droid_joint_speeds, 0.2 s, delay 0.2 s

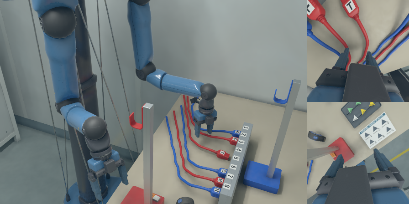R joints 25 -14 127 3 -94 -9, 384 -342 191, 33 -9 -94, -26 -97 0, 94. L joints 4 -1 96 0 -95 -35, 429 237 73, 0 0 -100, -53 -85 0, 54. Torso joints 806. Base. Camera 931 -881 1051, -48 68 -56, 81 58 1

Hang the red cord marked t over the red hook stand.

[0.00, 0.00, 0.00, 0.00, 0.00, 0.00, 0.00, 0.17, -0.36, 0.31, 0.02, 0.07, -0.83, 0.43, 0.000, 0.000, 0.000, 0.00]
